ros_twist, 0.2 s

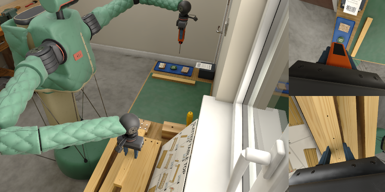R 637 -449 109, 0 0 -100, -100 -1 0, 37. L 662 538 271, 0 0 -100, 1 -100 0, 42. Base. Camera 903 -1049 1009, -24 73 -64, 95 32 0

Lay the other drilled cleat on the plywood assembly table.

right_twist: {linear: {x: -0.089, y: 0.203, z: 0.008}, angular: {x: -0.01, y: -0.01, z: 0.41}}
right_gripper: {position: 0.000}
left_twist: {linear: {x: -0.002, y: -0.001, z: 0.002}, angular: {x: 0.00, y: 0.00, z: 0.00}}
left_gripper: {position: 0.032}
cmd_vel: {linear: {x: 0.000, y: 0.000}, angular: {z: 0.00}}
